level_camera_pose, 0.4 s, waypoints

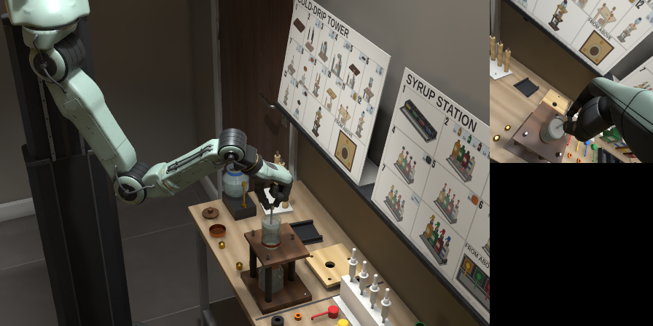R 64 1194 1667, 0 100 0, 93 0 37, 1, tips 19 41 148, 22 69 150, 8 54 76, -13 52 67. Base. Camera 1520, -1 54 84, 100 1 0
R516798667500600500593500537001t500500500i500500500m500500500r500500500 B500500500

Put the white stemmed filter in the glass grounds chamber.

R516808667500600500593500537000t501509497i501491497
